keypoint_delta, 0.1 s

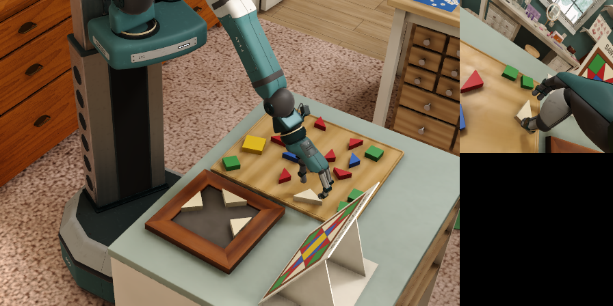R 258 1293 1403, 7 100 1, 65 -4 -76, 53, tips 15 14 125, 24 82 126, 6 82 125. Base. Camera 1352, 2 65 76, 100 -4 0

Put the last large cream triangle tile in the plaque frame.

R503502501495499506501501499t500498500i500499500m500500500 B500500500
